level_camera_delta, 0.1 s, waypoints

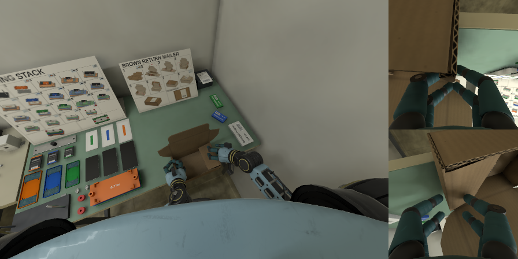R 97 653 272, -49 71 51, -87 -35 -36, 35, tips 19 -26 131, 19 26 131, -19 25 131, -19 -25 131. L -101 667 199, -25 61 75, -93 5 -36, 5, tips 19 10 130, 19 -11 130, -19 -6 130, -19 6 130. Base. Head -7 59. Camera 1579, 0 86 52, 100 0 0

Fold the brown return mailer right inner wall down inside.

R500515500522503473502t500501500i500502501m500499499r500500500 L500500500499500500495t500492497i499509496m500507497r500493497 B499500500 E499498
